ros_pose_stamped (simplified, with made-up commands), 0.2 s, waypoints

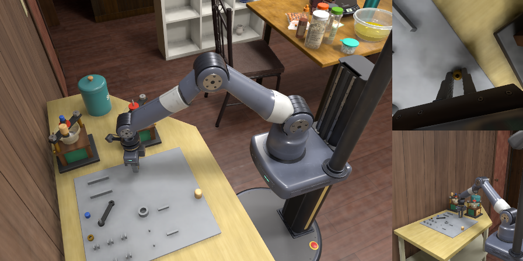R 628 -128 20, 1 0 -100, -31 -95 0, 20. Base. Camera 645 656 977, -22 -67 -71, -95 33 -1
pose: {position: {x: 0.6283, y: -0.1285, z: 0.0204}, orientation: {x: -0.987, y: 0.158, z: -0.004, w: 0.000}}
gripper: {position: 0.0201}
base: {forward: 0.0000, left: 0.0000, turn_left: 0.000}

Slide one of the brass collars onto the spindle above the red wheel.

pose: {position: {x: 0.6281, y: -0.1285, z: 0.0207}, orientation: {x: -0.987, y: 0.158, z: -0.005, w: 0.001}}
gripper: {position: 0.0000}
